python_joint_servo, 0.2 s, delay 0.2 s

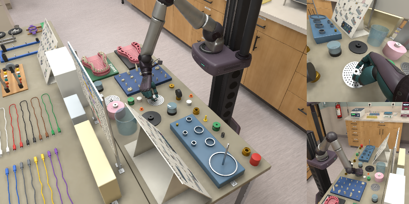R joints 10 50 3 107 72 45 -107, 466 109 18, -32 32 -89, 70 72 1, 9, tips 16 30 125, 15 65 126, 6 43 75, -10 40 66, -22 39 59. Torso joints 678. Base. Camera 792 1080 923, -23 -70 -67, -94 35 -5
arm.servo_j([0.170, 0.871, 0.060, 1.873, 1.257, 0.781, -1.875])
arm.gripper.move(0.009)
arm.move_thumb(0.016, 0.030, 0.125)
arm.move_index(0.015, 0.065, 0.126)
arm.move_middle(0.006, 0.043, 0.075)
arm.move_ring(-0.010, 0.040, 0.066)
arm.move_little(-0.022, 0.039, 0.059)
torso.move(0.678)
base.move(0.000, 0.000, 0.000)

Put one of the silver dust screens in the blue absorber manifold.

arm.servo_j([0.166, 0.837, 0.057, 1.884, 1.243, 0.790, -1.848])
arm.gripper.move(0.000)
arm.move_thumb(0.016, 0.040, 0.121)
arm.move_index(0.017, 0.052, 0.122)
arm.move_middle(0.006, 0.043, 0.072)
arm.move_ring(-0.010, 0.040, 0.063)
arm.move_little(-0.021, 0.039, 0.056)
